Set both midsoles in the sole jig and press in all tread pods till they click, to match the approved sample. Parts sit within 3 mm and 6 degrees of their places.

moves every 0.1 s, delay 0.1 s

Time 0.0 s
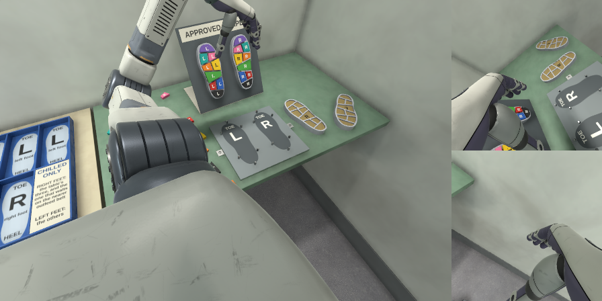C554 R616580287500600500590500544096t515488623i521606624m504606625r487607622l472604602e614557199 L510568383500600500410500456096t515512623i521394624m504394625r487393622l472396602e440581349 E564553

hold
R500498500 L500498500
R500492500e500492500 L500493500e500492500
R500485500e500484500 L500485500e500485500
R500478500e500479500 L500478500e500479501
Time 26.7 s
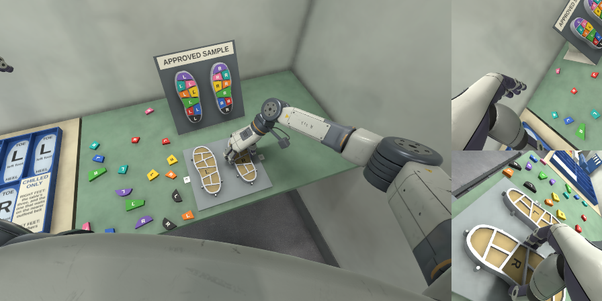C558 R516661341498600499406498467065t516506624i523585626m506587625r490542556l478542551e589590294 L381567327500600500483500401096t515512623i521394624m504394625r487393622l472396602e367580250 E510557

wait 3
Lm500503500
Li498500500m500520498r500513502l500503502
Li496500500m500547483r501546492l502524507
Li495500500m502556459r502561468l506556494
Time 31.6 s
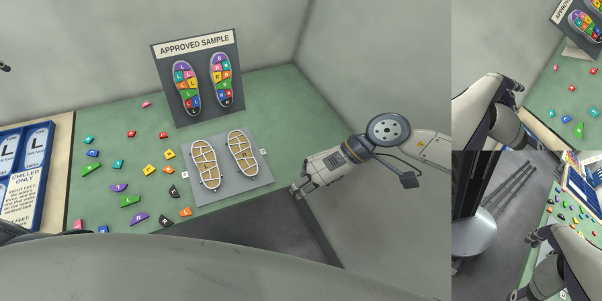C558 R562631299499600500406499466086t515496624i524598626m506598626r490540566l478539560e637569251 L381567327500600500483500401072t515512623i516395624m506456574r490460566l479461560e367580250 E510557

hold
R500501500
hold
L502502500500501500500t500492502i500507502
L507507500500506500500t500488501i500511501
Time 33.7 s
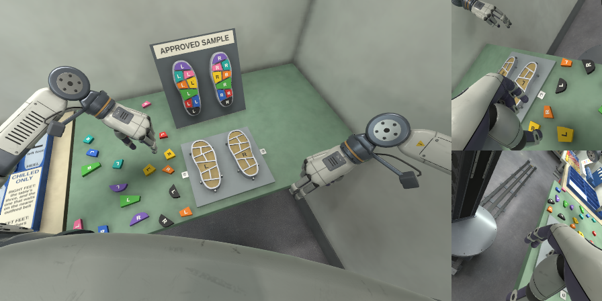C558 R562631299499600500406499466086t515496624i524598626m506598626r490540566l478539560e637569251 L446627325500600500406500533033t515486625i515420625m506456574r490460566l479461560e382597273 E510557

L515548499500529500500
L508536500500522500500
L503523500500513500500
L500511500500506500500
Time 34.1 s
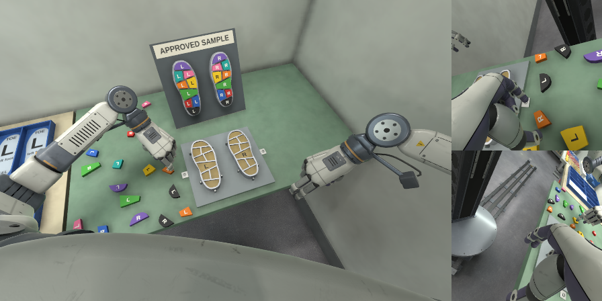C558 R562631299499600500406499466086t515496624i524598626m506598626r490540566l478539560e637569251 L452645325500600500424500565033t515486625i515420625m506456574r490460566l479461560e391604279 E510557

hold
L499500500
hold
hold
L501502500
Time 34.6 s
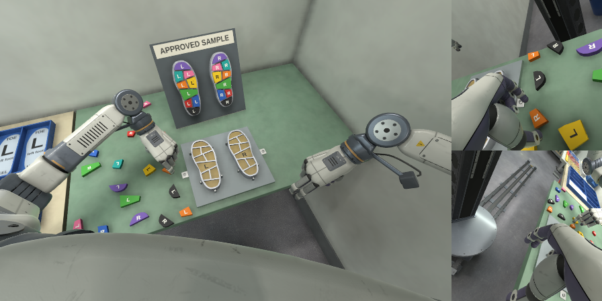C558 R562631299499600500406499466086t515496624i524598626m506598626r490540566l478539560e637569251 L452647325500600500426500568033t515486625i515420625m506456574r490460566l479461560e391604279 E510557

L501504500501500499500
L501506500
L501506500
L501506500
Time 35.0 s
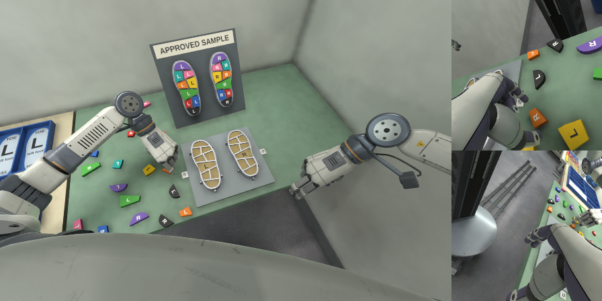C558 R562631299499600500406499466086t515496624i524598626m506598626r490540566l478539560e637569251 L452649325500600500426500568033t515486625i515420625m506456574r490460566l479461560e391605279 E510557

L500505500
L500505500
L500506500
L500506500
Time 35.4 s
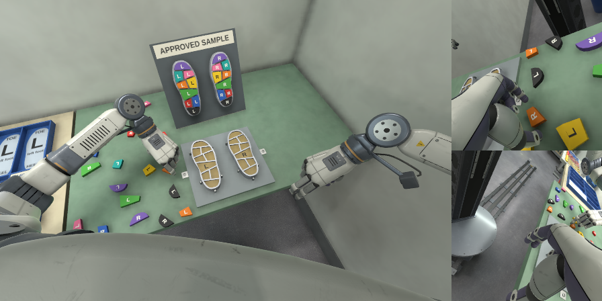C558 R562631299499600500406499466086t515496624i524598626m506598626r490540566l478539560e637569251 L452651325500600500426500568033t515486625i515420625m506456574r490460566l479461560e391605278 E510557

L500506500
L501506500
L501506500
L500505500
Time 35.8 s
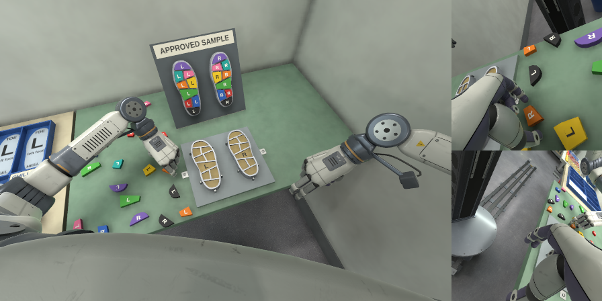C558 R562631299499600500406499467086t515496624i524598626m506598626r490540566l478539560e637569251 L452654325500600500426500568033t515486625i515420625m506456574r490460566l479461560e392606278 E510557

L500505500
L500500500
hold
hold
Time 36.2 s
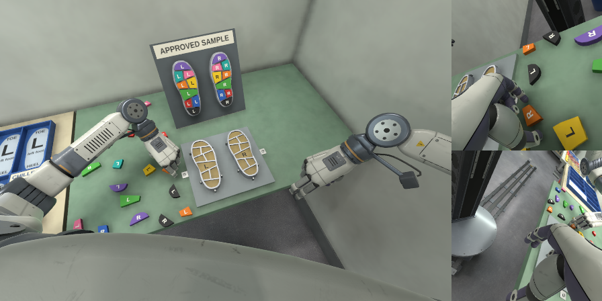C558 R562631299499600500406499466086t515496624i524598626m506598626r490540566l478539560e637569252 L452654325500600501426500568033t515487625i515420625m506456574r490460566l479461560e392606278 E510557

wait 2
Lt500500499
hold
L500499500
Lt500495500i500505500
Lt500488500i500512500
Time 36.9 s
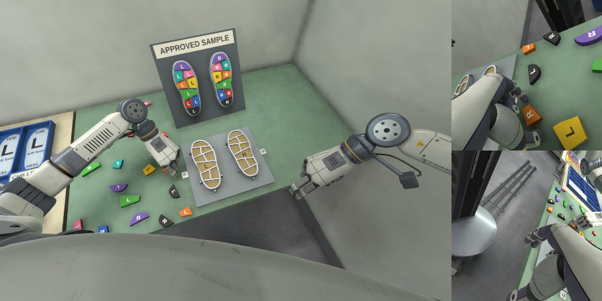C558 R562631299499600500406499466086t515496624i524598626m506598626r490540566l478539560e637569251 L452654325500600500426500568033t515486624i515420625m506456574r490460566l479461560e392606278 E510557

L500499500i500512500
Lt500490500i500512500
Lt500492500i500505500
Lt500501500i500503499l500500499
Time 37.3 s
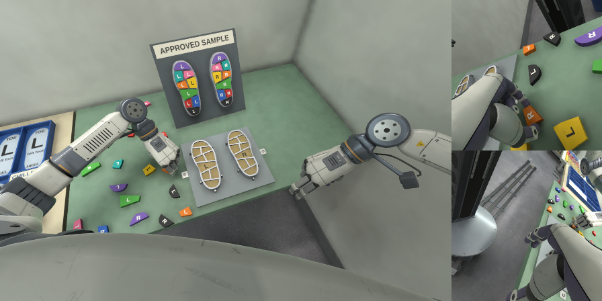C558 R562631299499600500406499466086t515496624i524598626m506598626r490540566l478539560e637569251 L452654325500600500426500568017t515476624i515431626m506457574r490460566l479461560e392606278 E510557

Lt500496499i501506498m500500498r500500498l500500498
Lt501492498i502511497m500500497r500500497l501500497
L500500500t501490498m500500497r500500497
L500493500t501488497i501511497m500500497r500500497l501499497
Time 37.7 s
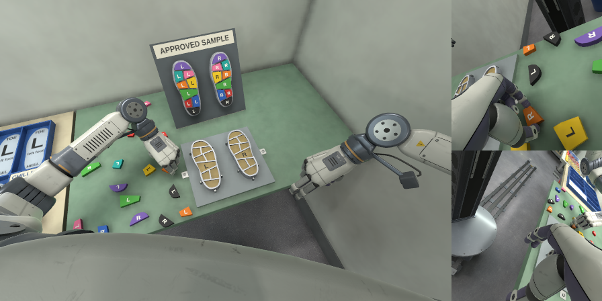C558 R562631299499600500406499466086t515496624i524598626m506598626r490540566l478539560e637569251 L452654325500600500426500568016t515476624i515433625m506456572r490460564l479461558e392606278 E510557

L500484500i501510498m500500497r500500497
L503477501500496501500m500500497r500500497l500500498
L510474503500491500500i502511498m500500497r500500497l500500498
L527474509500484500500
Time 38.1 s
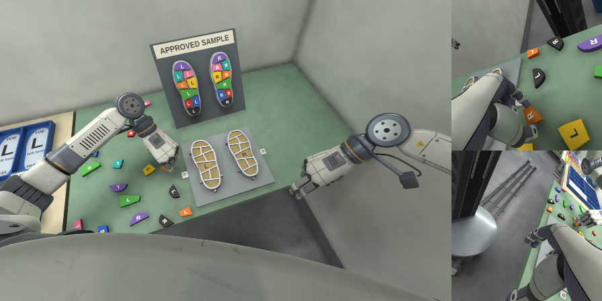C558 R562631299499600500406499466086t515496624i524598626m506598626r490540566l478539560e637569251 L453647325500600500424500565015t515475624i515433625m506456568r490460561l479460555e391604279 E510557

L545478515499480500500t501490498m500500497r500499497l500499498
L557487518499478500500
L560495520500478500500m500500497l500499498
L561500520501477500500m500499498r499499498
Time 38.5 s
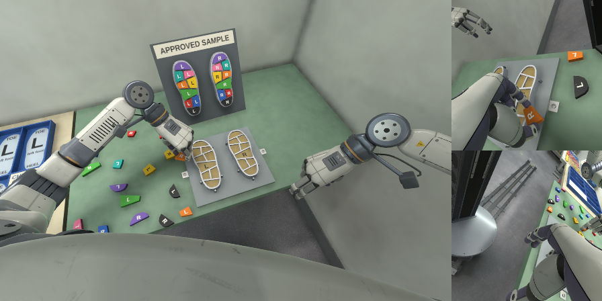C558 R562631299499600500406499466086t515496624i524598626m506598626r490540566l478539560e637569251 L473639332500600499408500540015t515475624i516433626m506456565r490459558l479459553e403610287 E510557

L560500520501477500500
L560500519500478500500
L560501519500478500500i501511497m500499499r500498499l500499499
L557504518501479499500
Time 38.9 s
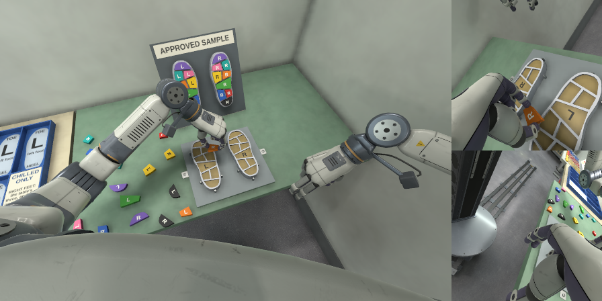C558 R562631299499600500406499466086t515496624i524598626m506598626r490540566l478539560e637569251 L495639339499600499401499512016t515475624i516433626m506455563r490458556l478459551e416614292 E510557

L551507517501481499500e541510505
L535511512501485500500
L519512506501490500500
L507509502
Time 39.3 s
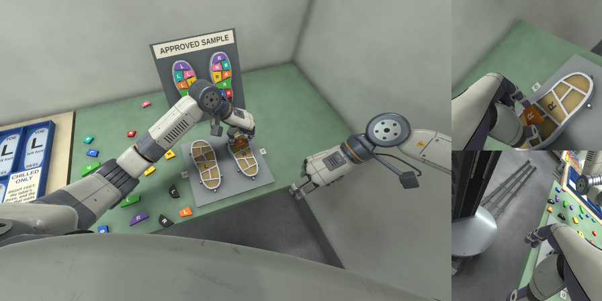C558 R562631299499600500406499466086t515496624i524598626m506598626r490540566l478539560e637569251 L516641346500600499401500485016t515475624i515433625m506455563r490457556l478458551e432617295 E510557

hold
hold
hold
L502504501501501502500
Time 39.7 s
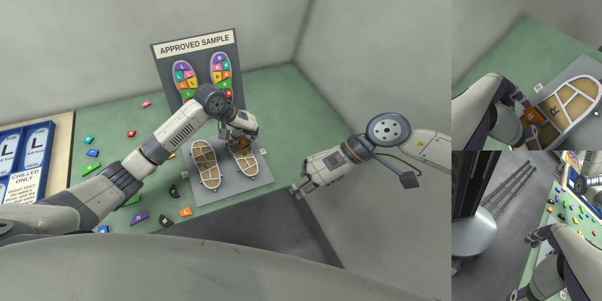C558 R562631299499600500406499466086t515496624i524598626m506598626r490540566l478539560e637569251 L518643347500600500402500481017t515475624i515433625m506455563r490457556l478458551e434618295 E510557

L505507501501501503500
L504507500501501502500
L502506500500501501500
L500505500
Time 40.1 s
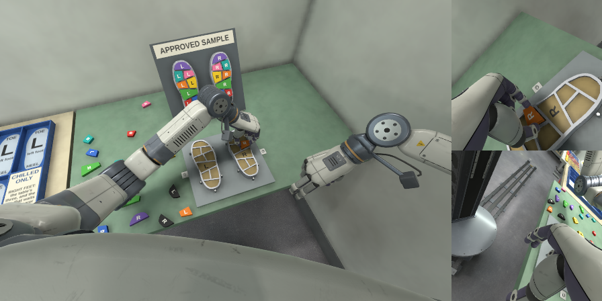C558 R562631299499600500406499467086t515496624i524598626m506598626r490540566l478539560e637569251 L519646347498600501402498482017t515476624i515433625m506455563r490457556l478458551e436618295 E510557

L500503500t501491498i501508498
Lt500497499i500503499
L500501500t500501500i500499500
Lt500503500i500497500
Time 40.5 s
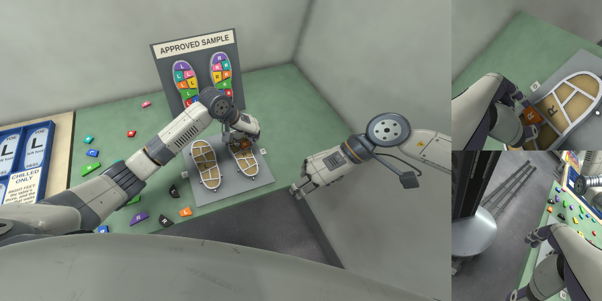C558 R562631299499600500406499467086t515496624i524598626m506598626r490540566l478539560e637569251 L519647347497600501402497483018t515476624i515432625m506455563r490457556l478458551e436618295 E510557

Lt500505500i500495500
hold
Lt500502500i500496500m500501503r500502502l500501502
Li500498500m500502507r500501504l500501503
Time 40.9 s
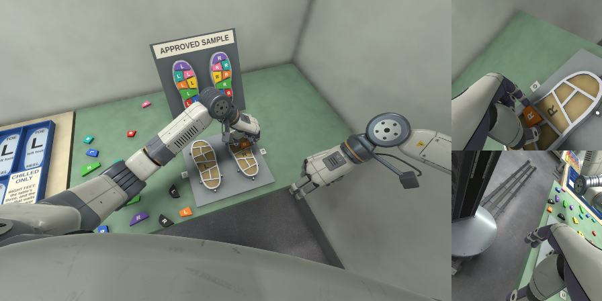C558 R562631299499600500406499466086t515496624i524598626m506598626r490540566l478539560e637569251 L519647347497600501402497483025t515481624i515427625m506455563r490457556l478458551e436618295 E510557

L500499500m500502507r500502507l501502506
L500493500m500501507r500501506l501501503
L501487500500500499500m500500505r500500504
L504488502501500495500r500500502l500500502
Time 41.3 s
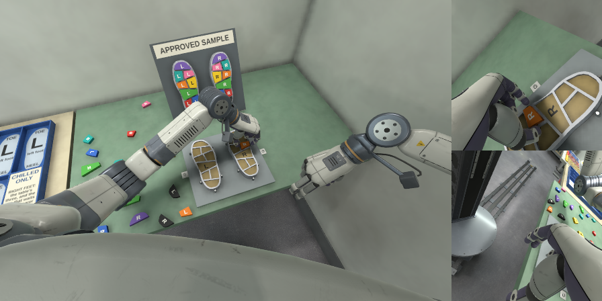C558 R562631299499600500406499466086t515496624i524598626m506598626r490540566l478539560e637569251 L519645347497600501402497483024t515481624i515426625m506457571r490459563l478460556e436618296 E510557

L508493504501500491500r500500502
L510499504501500489500m500500501
L511502504501500490500r500500502l500500502
L507508502501500494500r500501501
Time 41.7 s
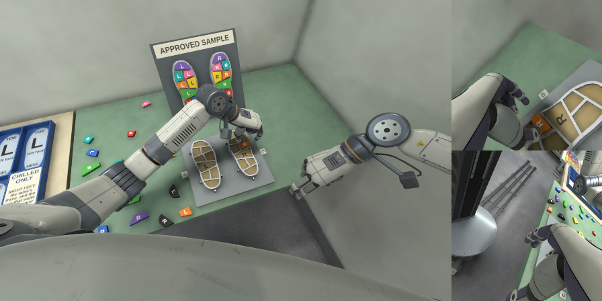C558 R562631299499600500406499466086t515496624i524598626m506598626r490540566l478539560e637569251 L523643348510599502402510483024t515481624i515426625m506457574r490459565l478460558e436619293 E510557

L503512501
L500515500l501501501
L499520499
L500520500
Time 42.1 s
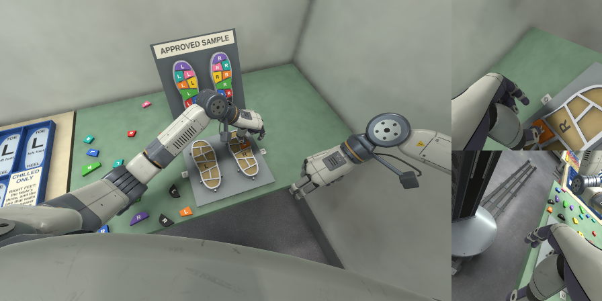C558 R562631299499600500406499466086t515496624i524598626m506598626r490540566l478539560e637569252 L525645350513599503402514483024t515480623i515426625m507457574r490460566l479461559e437620294 E510557

hold
L501519500t499501502
hold
L501517499
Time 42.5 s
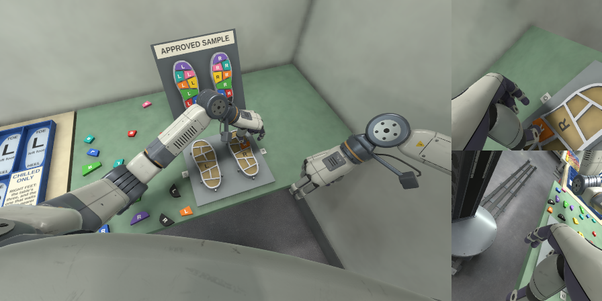C558 R562631299499600500406499466086t515496624i524598626m506598626r490540566l478539560e637569253 L525645350512599503402513483023t516480623i515426625m507457574r490460566l479461560e437620294 E510557

L500506500
L499494500t499506502i500496500
L489488500500505499500t499508502
L475486498500511500500t500506500
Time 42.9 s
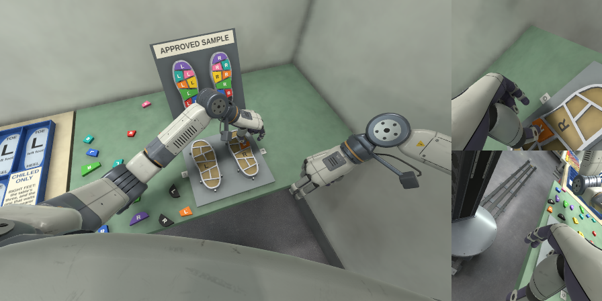C558 R562631298499600500406499467086t515496624i524598626m506598626r490540566l478539560e637569251 L524643348512599502402512484027t514482625i515424625m506457574r490460566l479461560e435619294 E510557

L456491495500517501500t501501499
L443496494500522502500
L438499495500525503500
L437500495500525503500
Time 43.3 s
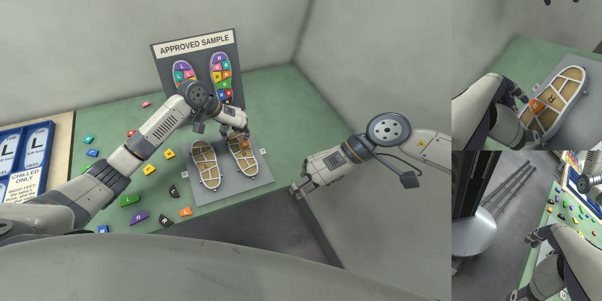C558 R562631299499600500406499467086t515496624i524598626m506598626r490540566l478539560e637569252 L508640347510599500401510506031t515485625i515422625m506457574r490460566l479461560e425615295 E510557

L437500494500525504500
L437500493500525504500
L436500493501526504500
L436501494501526503500
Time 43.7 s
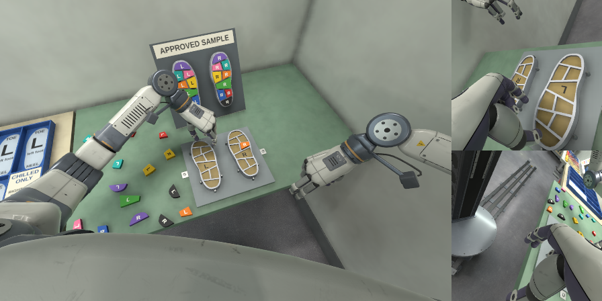C558 R562631299499600500406499467086t515496624i524598626m506598626r490540566l478539560e637569251 L477640344505600499411505546031t515485625i515422625m506457574r490460566l479461560e407606295 E510557

L441503494501524503500e473479498
L449505494501521503500e473475499
L464507496501515503500e479479500
L479509498500509502500e489489500
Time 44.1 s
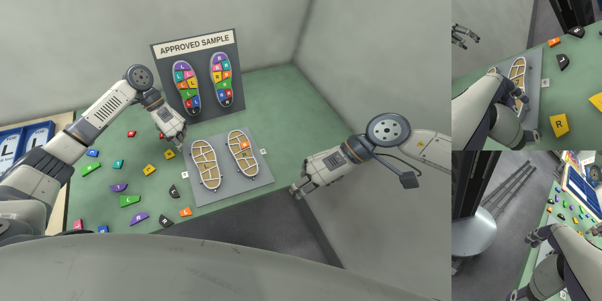C558 R562632299499600500406499467086t515496624i524598626m506598626r490540566l478539560e637569251 L454641341501600500431501572031t515485625i515422625m506457574r490460566l479461560e397598294 E510557

L491506500500504501500
hold
L500500500
L500500499500500500500
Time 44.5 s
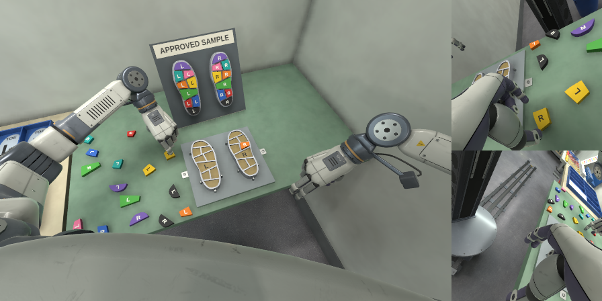C558 R562631299499600500406499466086t515496624i524598626m506598626r490540566l478539560e637569251 L450643341500600500435500576031t515485625i515422625m506457574r490460566l479461560e396596294 E510557

L500502499
L501511500500501500500
L502520499
L502522499
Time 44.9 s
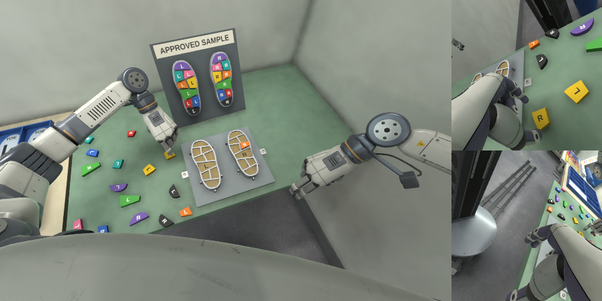C558 R562631299499600500406499466086t515496624i524598626m506598626r490540566l478539560e637569251 L450646341500600500435500576031t515485625i515422625m506457574r490460566l479461560e397598294 E510557

L500519499
L500514500
L500509500t500493500i500506500
Lt500487500i500512500
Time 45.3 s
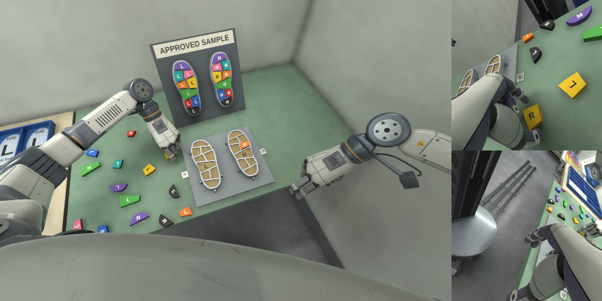C558 R562631299499600500406499466086t515496624i524598626m506598626r490540566l478539560e637569251 L450653341500600500436500576031t515485625i515422625m506457574r490460566l479461560e398600293 E510557

L500502500i500512500
Lt500497499i500504499
L500500500t500494498i501507498m500500498r500499498l500500498
Lt501489497i502510497m500500497r500500497
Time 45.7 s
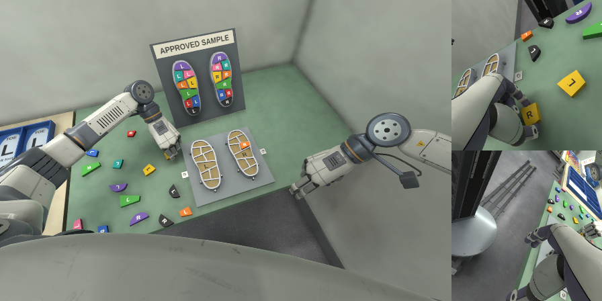C558 R562631299499600500406499466086t515496624i524598626m506598626r490540566l478539560e637569251 L450654341500600500436500576018t515477624i515431625m507457574r490460565l479461559e398600293 E510557

L500499500m500500497l501500497
L500492500t501489498i501511498m500500497r500500497
L500484500500499500500m500500497r500500497l501499497
L501481500500492500500m500500497r500500497
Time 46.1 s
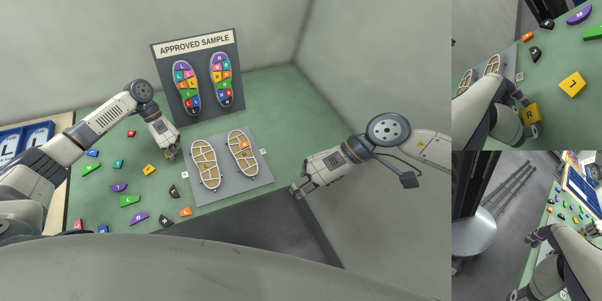C558 R562631299499600500406499466086t515496624i524598626m506598626r490540566l478539560e637569251 L451652341500600500435500576016t515475624i515431625m507457570r490460562l479461556e398600293 E510557

L503483500500483500500m500500497r500500497l500500498
L510482500500473500500m500500497r500500497l500500498
L518479501499465500500
L525483501500461500500m500500497r500499498l500499498
